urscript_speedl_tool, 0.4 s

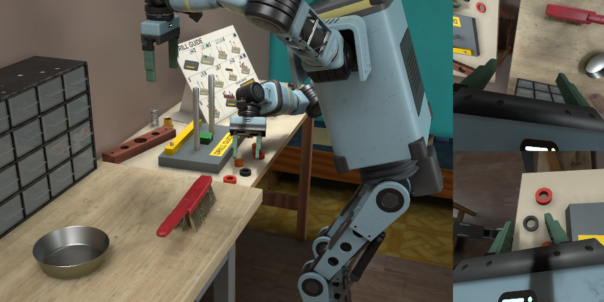R 60 730 1641, -8 69 -72, -99 0 10, 58. L -151 382 1358, 0 100 0, -35 0 -94, 110. Base. Camera 786, 0 40 92, 100 0 0

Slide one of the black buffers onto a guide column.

speedl(in_tool([-0.014, -0.002, 0.013, 0.00, 0.00, 0.00]), a=5) # right
rq_move(121) # right
speedl(in_tool([0.000, 0.000, 0.000, 0.00, 0.00, 0.00]), a=5) # left
rq_move(0) # left
set_base([0.000, 0.000, 0.000])
